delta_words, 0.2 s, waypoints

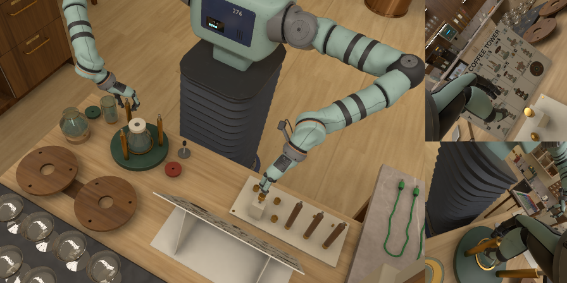R -219 963 883, 1 100 -1, 99 -1 -12, 23, tips 13 21 105, 17 57 106, 4 57 106. L 231 884 542, 0 100 0, 69 0 73, 30, tips 10 -18 104, 17 -61 106, 3 -61 105. Base. Camera 1115, 6 79 61, 100 -8 0

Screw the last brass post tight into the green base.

R near 1 ccw 51t500500500i500500500m500500500 L tipaway 0 open 1t500500500m501500501 B500500500
